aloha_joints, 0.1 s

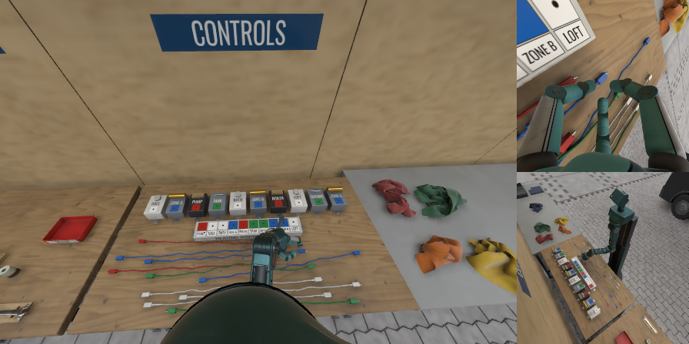R joints 15 -9 117 -13 -71 126, 363 -207 57, -6 -70 -71, -89 -28 35, 26, tips 0 -21 152, 18 11 152, -18 11 152. Torso joints 753. Base. Camera 110 -13 800, 69 -11 -72, -16 -99 0
[0.268, -0.149, 2.045, -0.223, -1.238, 2.197, 0.18, 0.000, -0.021, 0.152, 0.018, 0.011, 0.152, -0.018, 0.011, 0.152, 0.753, 0.000, 0.000, 0.000]

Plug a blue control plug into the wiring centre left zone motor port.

[0.342, -0.144, 1.985, -0.188, -1.171, 2.143, 0.18, 0.000, -0.021, 0.152, 0.019, 0.011, 0.152, -0.019, 0.011, 0.152, 0.753, 0.000, 0.000, 0.000]
